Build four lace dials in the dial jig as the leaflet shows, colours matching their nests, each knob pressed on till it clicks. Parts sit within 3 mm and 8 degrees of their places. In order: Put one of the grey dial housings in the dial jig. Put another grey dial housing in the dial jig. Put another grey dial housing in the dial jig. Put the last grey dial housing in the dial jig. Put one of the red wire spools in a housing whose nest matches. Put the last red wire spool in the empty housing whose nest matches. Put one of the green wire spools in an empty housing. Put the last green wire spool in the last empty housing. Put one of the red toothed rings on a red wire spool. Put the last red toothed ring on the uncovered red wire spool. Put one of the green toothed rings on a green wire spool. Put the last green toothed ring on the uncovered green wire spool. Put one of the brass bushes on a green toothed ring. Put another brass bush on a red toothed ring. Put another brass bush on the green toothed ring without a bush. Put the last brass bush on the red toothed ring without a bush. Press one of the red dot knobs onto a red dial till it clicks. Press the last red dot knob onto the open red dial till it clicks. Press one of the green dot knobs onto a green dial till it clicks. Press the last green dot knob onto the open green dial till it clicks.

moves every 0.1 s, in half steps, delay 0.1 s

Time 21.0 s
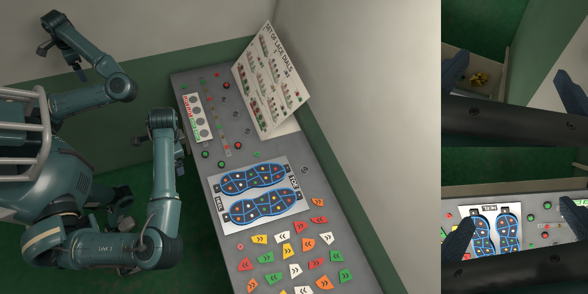C563 R469716350500600500455500590110e470670276 L373728449500600499456500590110e427695402

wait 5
B500498499
B499493498
B499489497
B499485495
B499481494
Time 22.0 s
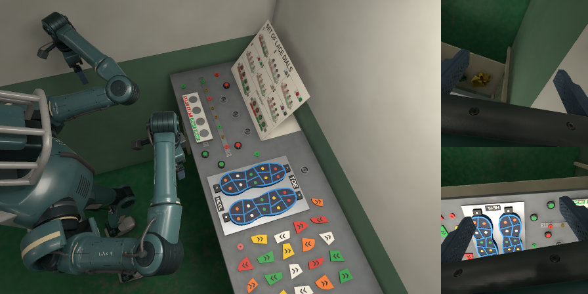C563 R470716346500600500456500590110e471670273 L375728445500600499457501590110e429695399

B498477493
B497474492
B497471490
B497468489
B497466489
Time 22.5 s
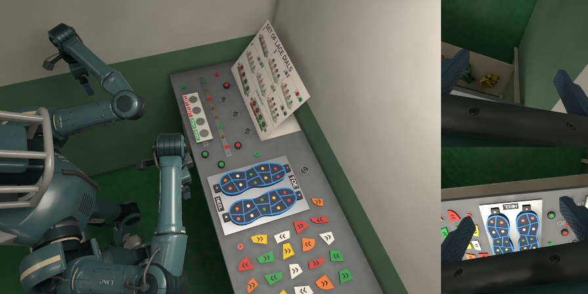C563 R475716330500600500459500591110e474670257 L384728432500600499460501592110e435695385

B497465489
B497464489
B497463488
B497463488
B496463488
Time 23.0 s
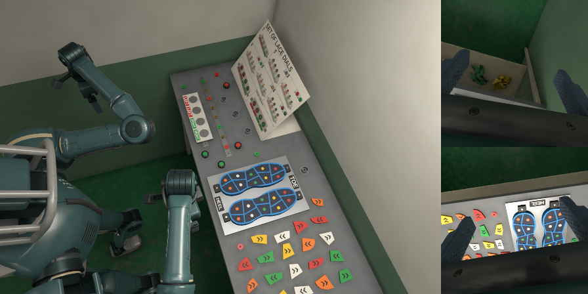C563 R483716306500600500463500593110e478670234 L396728412500600499464501593110e445695363

B496465489
B497466489
B498467489
B497469490
B497472491
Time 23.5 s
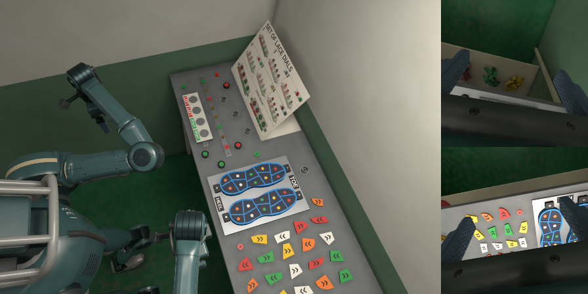C563 R488716283500600500467500594110e480670211 L406728393500600499468500595110e453695342

B498476493
B499480494
B499483494
B499487495
B499491497
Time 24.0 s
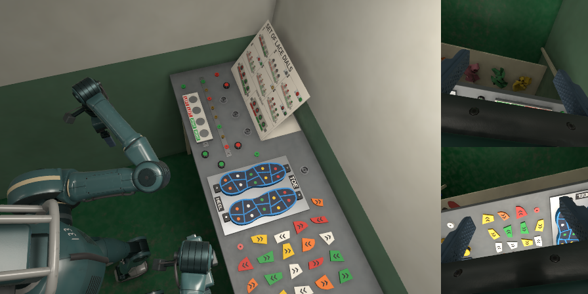C563 R491716269500600500470500595110e482670196 L412728381500600499471500596110e458695327

B499495499
hold
hold
hold
hold
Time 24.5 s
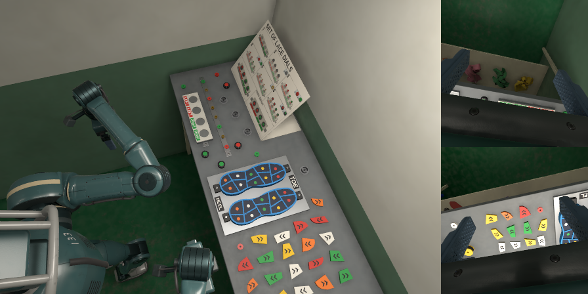C563 R492716267500600500470500595110e482670193 L413728379500600499471500596110e459695324

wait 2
L498500501
L495500503501502502500
L494498505501504502500
L493498504501506502500e502510509
L488498507503508505500e502518513
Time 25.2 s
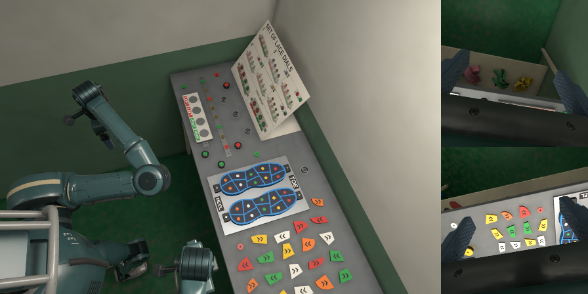C563 R492716267500600500470500595110e482670193 L412728380499600500473499596110e459695324

L485498510504510507500e500514513
L483496510504512507500e500514515
L480494511504514507500e501518517
L476494512504514509500e501518519
L473492513503516511500e500520523
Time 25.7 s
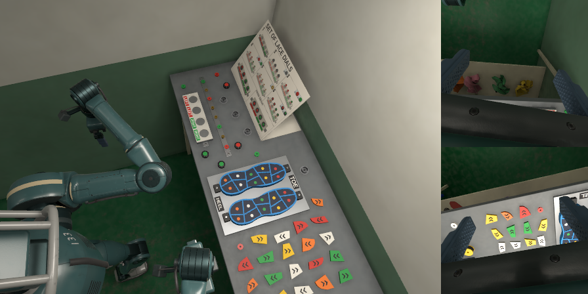C563 R492716267500600500470500595110e482670193 L407727382492600504484495599110e459699329

L471490512504518514500e497522524
L471488514504520516500e497526526
L469486514503522518500e495532530
L467484513503524520500e496532528
L464482515502526521500e494534529
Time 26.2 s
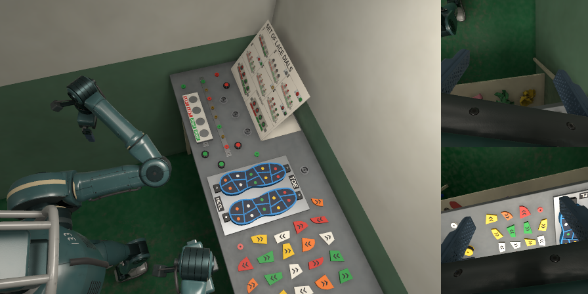C563 R492716267500600500470500595110e482670193 L399724386479597510504490599110e458706336

L463480514501526525500e492534529
L463476512498526527500e488538534
L464472510498528529500e486542535
L462468510495530532500e484540535
L462464508492532535500e482540534
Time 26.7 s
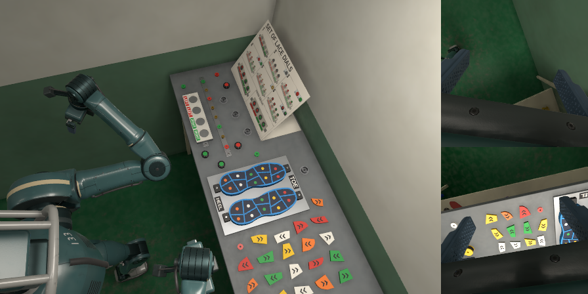C563 R492716267500600500470500595110e482670193 L389717390460590518532496595110e456716344

L465460506491532539500e477546535
L468456503488530540500e472548540
L470452502485530544500e467546540
L475450499481530544500e469546535
L482446497478530548500e462544537
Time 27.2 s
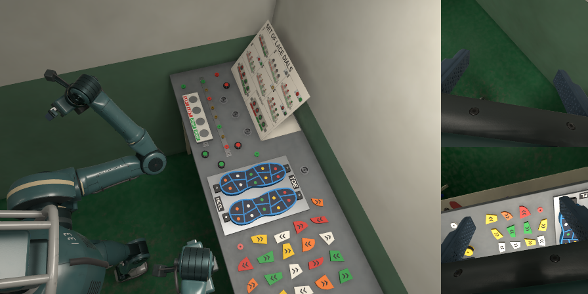C563 R492716267500600500470500595110e482670193 L380705391434571524555524580110e449728355

L488444497473528550500e457546540
L493442494470524554500e453544538
L501442490467522557500e453542534
L508440488462520560500e449542533
L517442486460514559500e444538534
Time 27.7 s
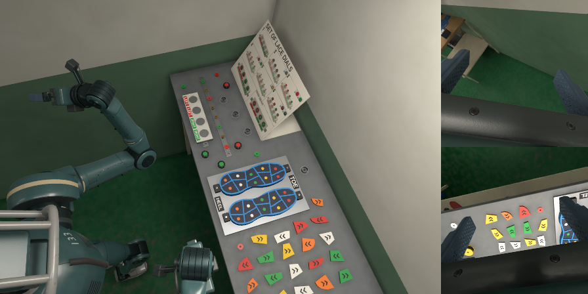C563 R492716267500600500470500595110e482670193 L378689389412539528548571552110e437740365

L527442485457510562500e438534534
L537448482454504564500e437532532
L544452479454498566500e435528531
L552456478451492567500e430524532
L566460473452484571500e424518532
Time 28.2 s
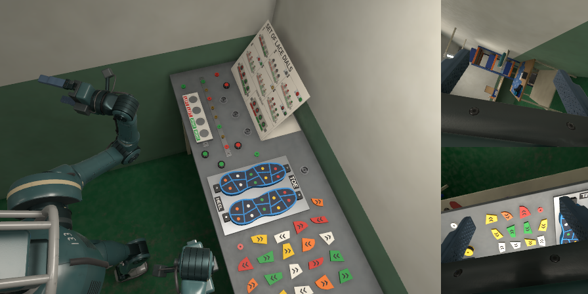C563 R492716267500600500470500595110e482670193 L388674384404492525495599512110e420749374

L587464459463470583500e406514535
L614470437492458593500e389506538
L637486415534462599500e382490539
L657518398572480604500e383474537
L679566386591504618500e388456534
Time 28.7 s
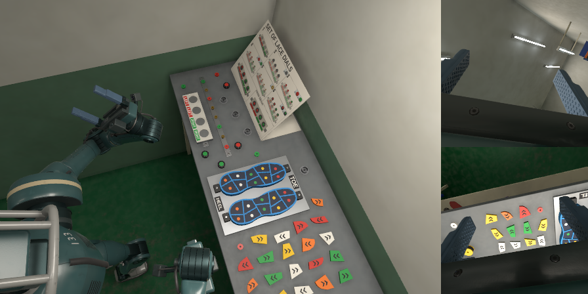C563 R492716267500600500470500595110e482670193 L418667367438422495422562494110e394751383

L687600394583518628500e411448528
L666594423556518616500e448458520
L640562455527512593500e484476512
L622530475509508576500e507490506
L611516484499504568500e516496503
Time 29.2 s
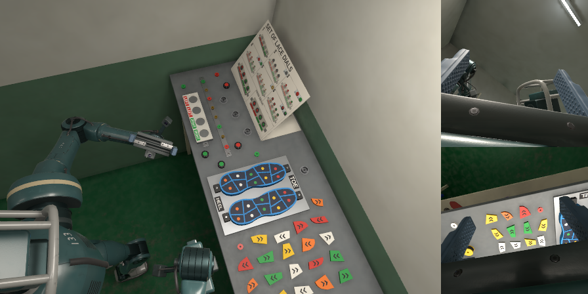C563 R492716267500600500470500595110e482670193 L462688346524416451409463519110e375742389

L603516490494502563500e520498502
L594520492492502562500e520498502
L587526494490500562500e520498502
L581532494488500561500e522498502
L574540497487498559500e523498500
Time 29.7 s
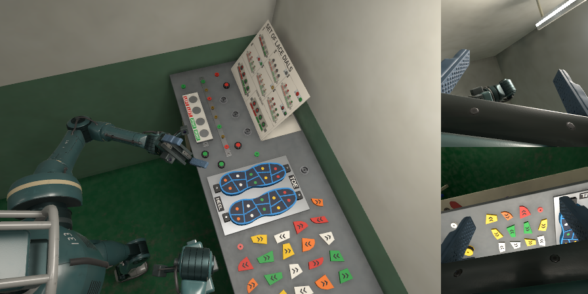C563 R492716267500600500470500595110e482670193 L488695344567441455446420524110e380741390

L565544498487496559500e523498500
L554548499488496557500
L546550501486494554500
L537554500486492554500e523496500
L529556502487490552500e520492502
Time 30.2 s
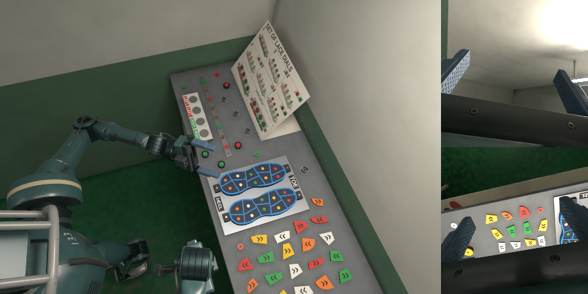C563 R492716267500600500470500595110e482670193 L504709343590480462493406534110e387741390

L519558506487488552500
L513560506485488552500
L505560506482486553500e524486503
L499564502474484559500e527476506
L492562500468480561500e527472508
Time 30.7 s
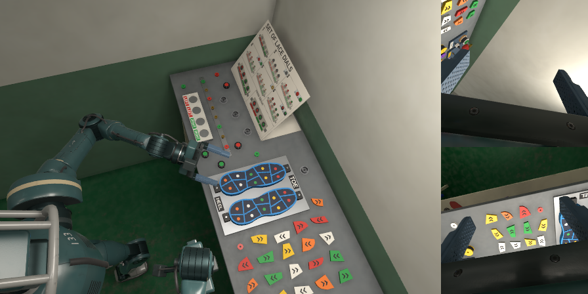C563 R492716267500600500470500595110e482670193 L508726344593523472535421550110e393738391

L483562501463478562500e525468507
L476558503464474560500e523464507
L472550504469470558500e521464508
L465544506472468554500e519464506
L461538512477466552500e515464506
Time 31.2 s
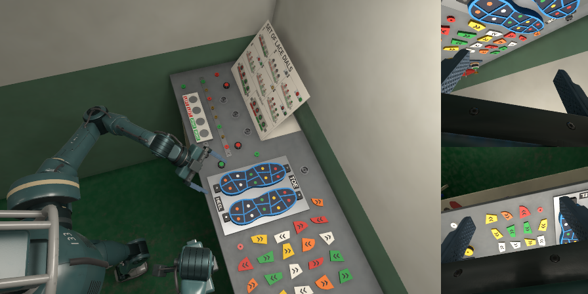C563 R492716267500600500470500595110e482670193 L502742344574564478551469580110e399729393

L457532512480466548500e516468503
L456526514485466546500e511466505
L454520516488464542500e512466503
L453514518491464539500e508472502
L453510518493466538500e508470502
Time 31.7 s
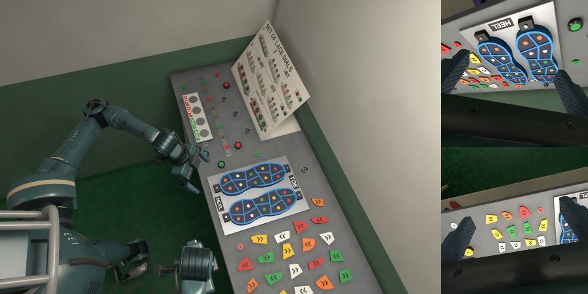C563 R492716267500600500470500595110e482670193 L490749348546588486527502596110e402720394

L455506518496468534500e506474502
L457502519499470531500e504480501
L460500517500472527500e504474501
L462498516501474525500e502476501
L464494515502474521500e502480501
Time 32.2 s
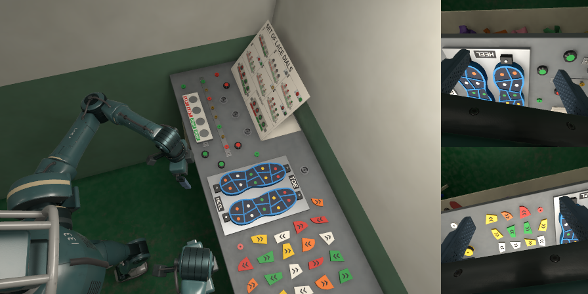C563 R492716267500600500470500595110e482670193 L478750353521598494496507600110e404713394

L469496512503478520500e502484501
L471496512503480518500e502488501
L476492512502484513500e500486500
L479494508503486511500e500492500
L483496508502488509500e504494501
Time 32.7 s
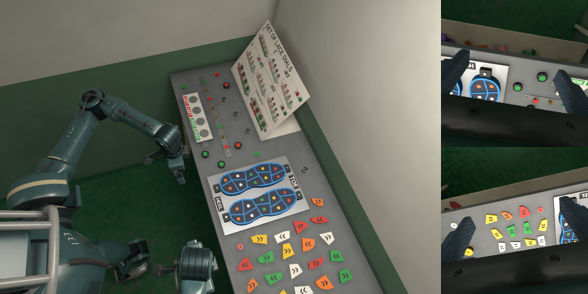C563 R492716267500600500470500595110e482670193 L470748356505600499476503597110e403708395

L488498505502492507500e501496498
L493498504503496505500e498492499
L498498501501498502500
hold
hold
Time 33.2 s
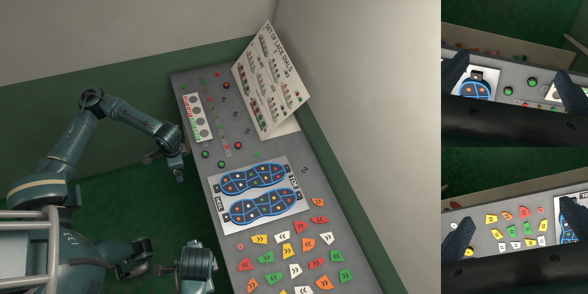C563 R492716267500600500470500595110e482670193 L468748357500600501470500595110e404707395

hold
B502502496
B506507487
B512513475
B519519463
B524524454
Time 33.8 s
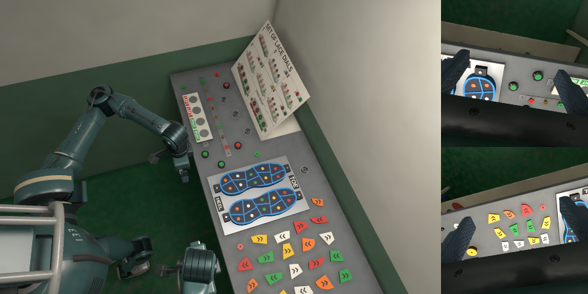C563 R494716266500600500475500597110e481670193 L475748358500600501475500597110e411707397

B528527446
B531530440
B533532435
B534532434
B533532435
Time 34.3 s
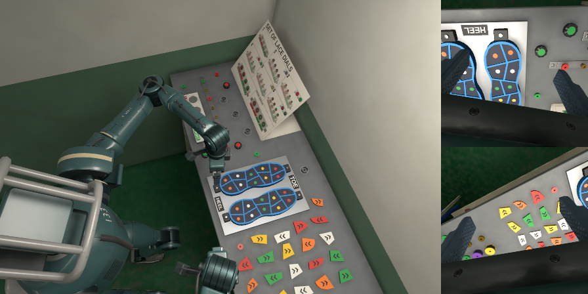C563 R504716262500600500497500600110e475670193 L506748355500600500498500600110e450707408

B531531438
B528528444
B525524451
B521520460
B515515470
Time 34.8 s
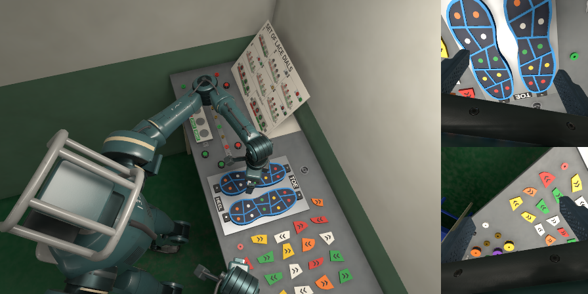C563 R513716255500600500519500598110e470670195 L535748346500600500519500598110e494707410

B508509482
hold
hold
hold
hold
